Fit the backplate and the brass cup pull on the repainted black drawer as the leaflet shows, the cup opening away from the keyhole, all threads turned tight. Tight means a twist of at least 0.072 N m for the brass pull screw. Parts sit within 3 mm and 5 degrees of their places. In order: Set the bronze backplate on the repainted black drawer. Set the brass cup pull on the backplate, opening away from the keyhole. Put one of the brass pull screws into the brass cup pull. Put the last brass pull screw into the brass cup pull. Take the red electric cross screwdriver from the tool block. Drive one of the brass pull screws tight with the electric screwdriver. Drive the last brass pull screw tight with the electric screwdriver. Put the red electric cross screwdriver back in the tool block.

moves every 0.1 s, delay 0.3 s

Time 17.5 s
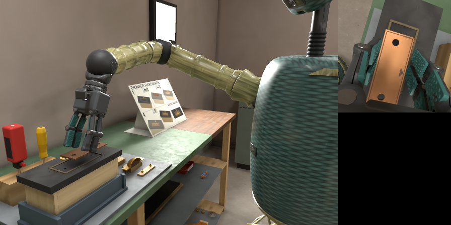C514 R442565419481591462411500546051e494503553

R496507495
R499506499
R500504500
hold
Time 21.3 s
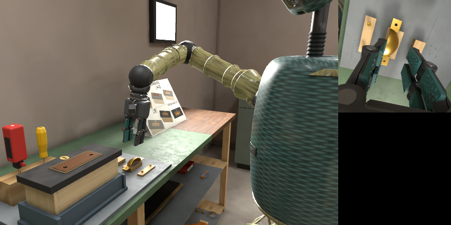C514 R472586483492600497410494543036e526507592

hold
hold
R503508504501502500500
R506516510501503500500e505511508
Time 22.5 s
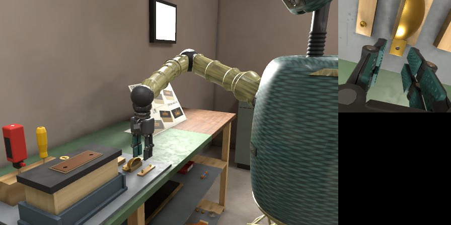C514 R478604493501600500412500547036e529515597

R501500500500500500474
hold
hold
R500499499
hold
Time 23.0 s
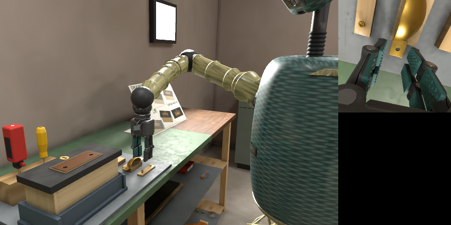C514 R478604493500600500412500547034e529515597

hold
R500493500
R500482499
R499472497
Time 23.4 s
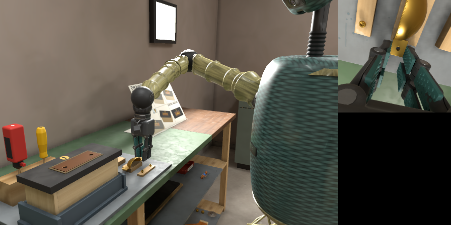C514 R478604493501600500412500547021e529515597

R497465493
R495460488e498484493
R494455486e496482490
R493453483
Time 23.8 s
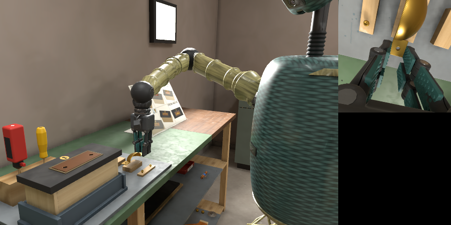C514 R477595493500600500412500547021e530510596

R492453480
R489460474
R484470467
R480482460
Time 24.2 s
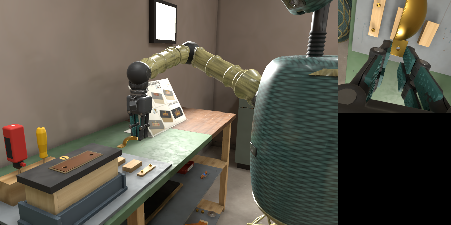C514 R474575486500600500412500547021e528501591

R479493456e467490463
R478501454
R478505455
R479505454
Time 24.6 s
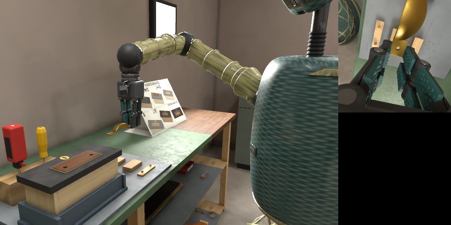C514 R467564471501600501412500547021e516492576

R479505454
R479505456
R480505460499500500500
R484504467
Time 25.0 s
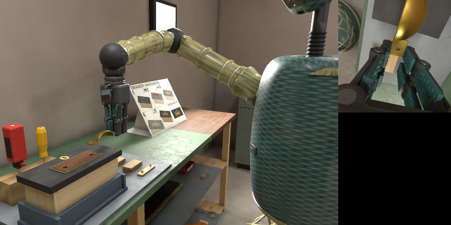C514 R458566451501600501412501547021e503490557

R488503475
R493502485
hold
hold
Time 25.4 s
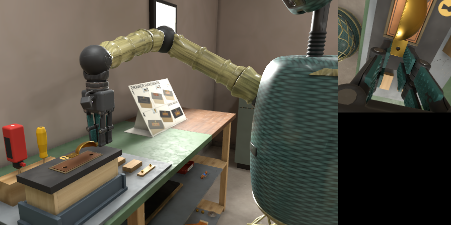C514 R450567435502600501412501547021e495490542

hold
hold
R499505498
R499509496500499500500
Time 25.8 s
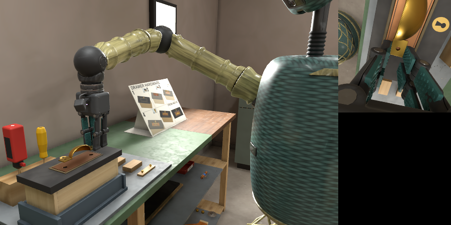C514 R449568432501600500412501547021e494490541

R499510497e495508498
R499507499
R500504500
hold
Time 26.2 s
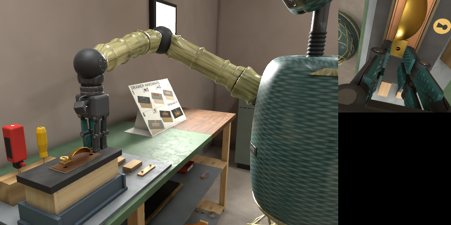C514 R448571431501600500411501546021e493492540

hold
hold
hold
R501500501
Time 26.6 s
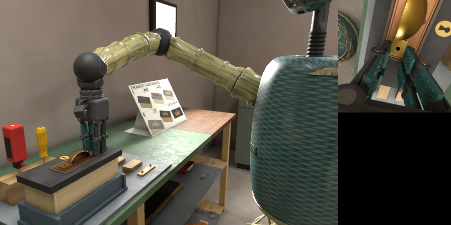C514 R448572431501600500411501546021e492493540

R501499501
hold
R500500500
R500501500
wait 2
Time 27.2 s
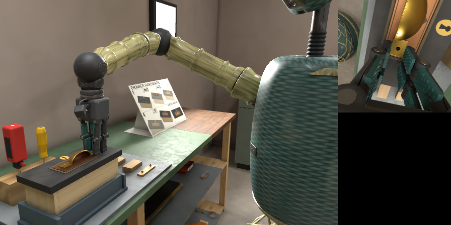C514 R448572431501600500411501546021e493493540

R500499500
hold
hold
R500501499
hold
R500500500
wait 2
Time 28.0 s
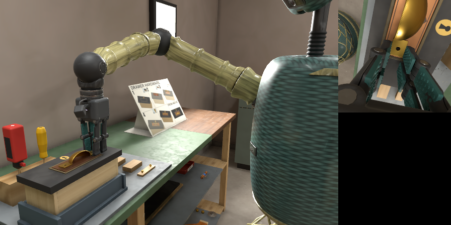C514 R448572431501600500411501546021e492493540

R500500500500500500512
hold
hold
hold
hold
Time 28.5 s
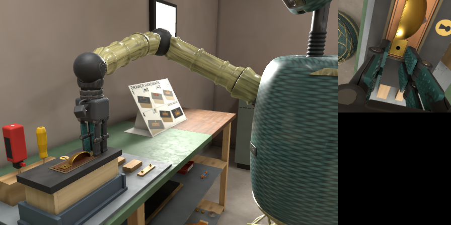C514 R448572432501600500411501546033e493493541

hold
R501488500
R503476502500500500490
R511472513499500506500
R519477524497500512500
R525485534495500517500
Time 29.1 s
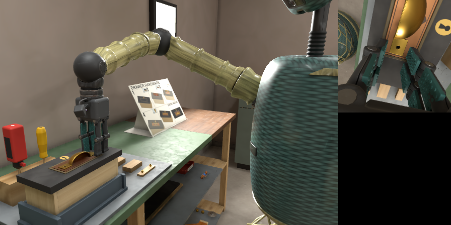C514 R448569432501600500411501546033e494491541

R528495539495500519500
R530504540495500519500e541504558
R529510538495500517500
R528518537498499505500
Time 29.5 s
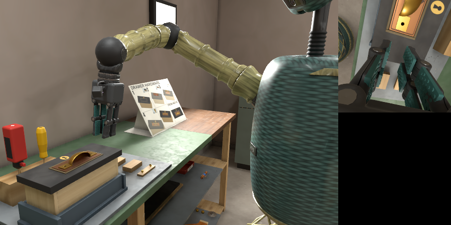C514 R457561444481598495413485547024e509485561

R528525534502499492500
R525533531504500487500
R523537529504500486500
R523538529504500486500
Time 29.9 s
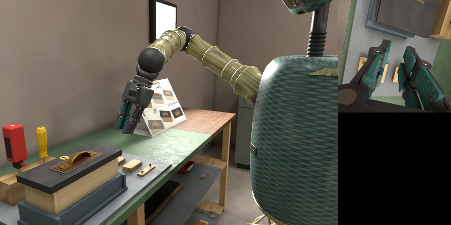C514 R470566460466593490416474547024e522491581

R522537528504500487500e505522516
R521534526504500488500e504522514
R519531524504500489500
R515524518503500492500
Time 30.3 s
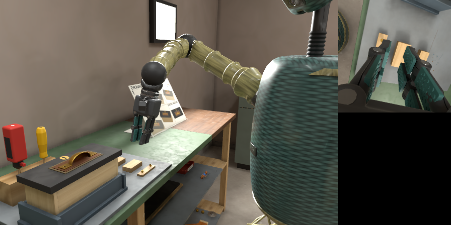C514 R480582474485599495412489546024e525500589

R510517512502500494500
R505508505
R501502501
hold
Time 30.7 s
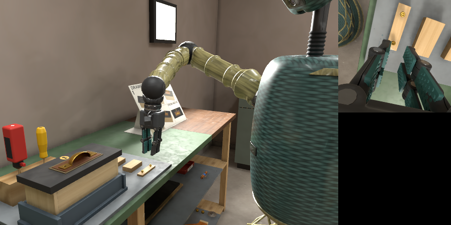C514 R488594483499600499411499545024e527506593

hold
R500507498
R500514497500501500500
R499516497
R499514498500501500500
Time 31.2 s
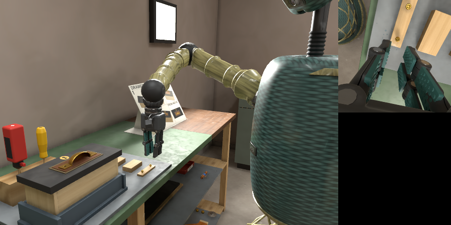C514 R488596484500600500411500546024e526507593

R500513499
R501511500
R501506500
hold
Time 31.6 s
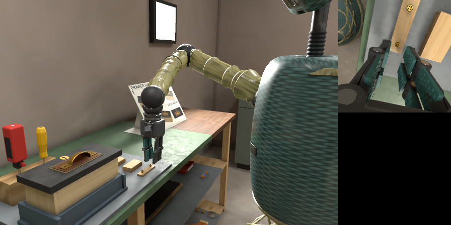C514 R488602483501600500412501547024e524508592

hold
R500499499500500500476
hold
hold
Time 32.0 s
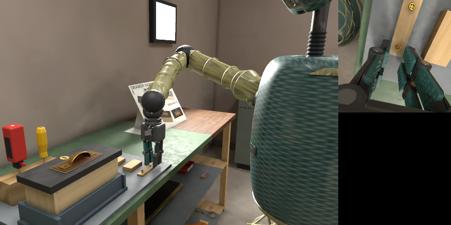C514 R489605483501600500412501547023e523510591

R500500500
R500498500
R500488499
R499477498e505492500
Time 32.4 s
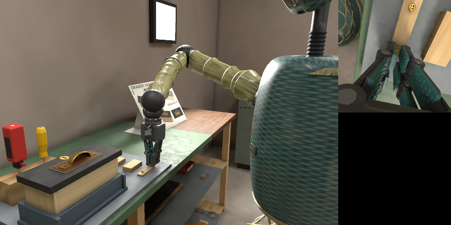C514 R488605483501600500412501547008e523509591

R494470491e499488493
R487467483e492483486
R482464477e487479479
R480462474e485478476
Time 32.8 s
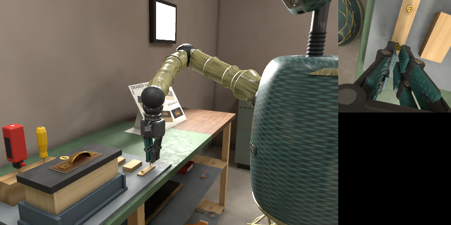C514 R488598482500600500412500547008e524506591

R479461473e485478475
R479461473e486479474
R478463471e486481473
R477466470e484482470
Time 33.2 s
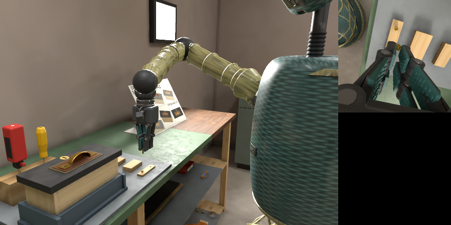C514 R480582472501600500412501547008e518496581

R474473466e480485466
R471482463e476490462
R469494461
R469501460
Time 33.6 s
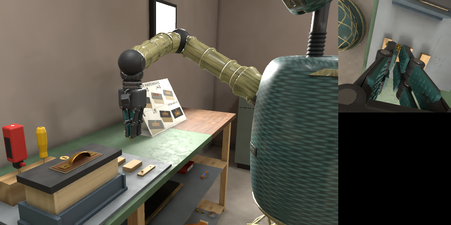C514 R470566459501600500412501547008e511488567

R470505462
R473507466
R480506474
R486505483
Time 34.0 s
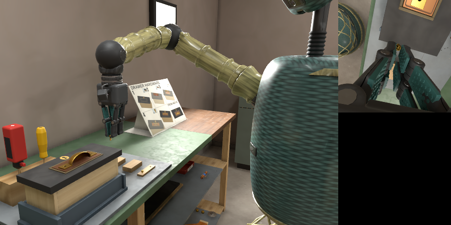C514 R456564442502600500412501547008e500487549

R493502492
R498501498500500500500
hold
R501500500
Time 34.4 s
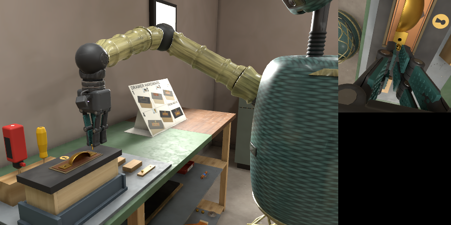C514 R448566432501600500412501547008e495488540

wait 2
R500503499
R501505499
R501504499
hold
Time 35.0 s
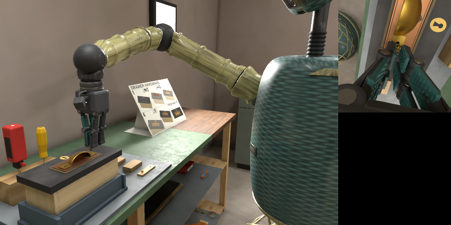C514 R448566432501600500412501547008e495488540

hold
R500500500
R500501500
R500504500
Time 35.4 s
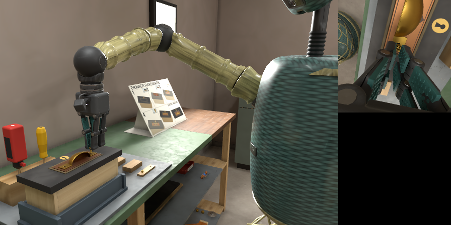C514 R448568432501600500412501547008e494489540

R500506500
R500507500
R500506500
R501504500
hold
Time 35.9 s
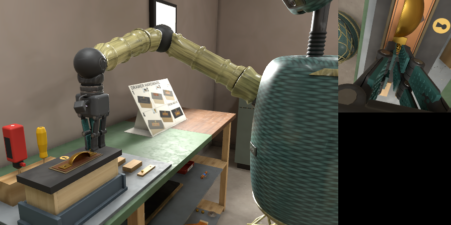C514 R448569432501600500412501547008e494489540

hold
R500502500500500499512
hold
hold
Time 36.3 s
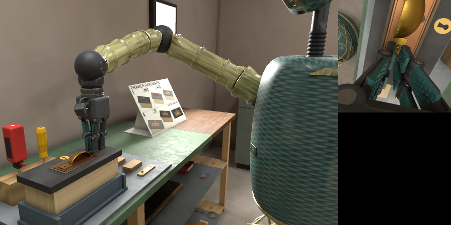C514 R448571432501600500412501547008e494490540

R500500499
hold
hold
hold
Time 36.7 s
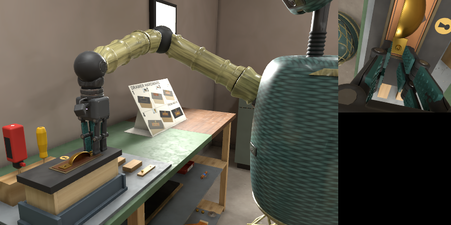C514 R448571432501600500412501547020e494490540

R501488501
R504477504500499502504
R512474514499498507500
R521479525497497513500
